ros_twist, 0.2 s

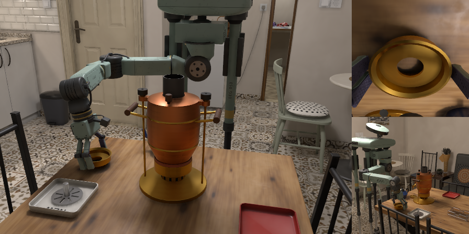R 683 -255 18, 0 23 -97, -100 -2 0, 117. Base. Camera 1523 215 522, -91 -22 -35, -23 97 1

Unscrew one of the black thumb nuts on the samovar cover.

twist: {linear: {x: 0.000, y: 0.000, z: 0.000}, angular: {x: 0.00, y: 0.00, z: 0.00}}
gripper: {position: 0.120}
cmd_vel: {linear: {x: 0.000, y: 0.000}, angular: {z: 0.00}}
